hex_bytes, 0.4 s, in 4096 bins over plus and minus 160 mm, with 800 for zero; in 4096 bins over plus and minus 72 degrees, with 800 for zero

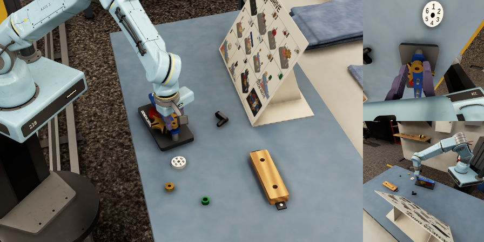R -103 983 1105, 1 100 0, -77 0 -63, 32. Camera 1064, -5 66 75, 100 7 0

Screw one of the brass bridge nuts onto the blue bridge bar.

83881F81F8007FF61C8F2
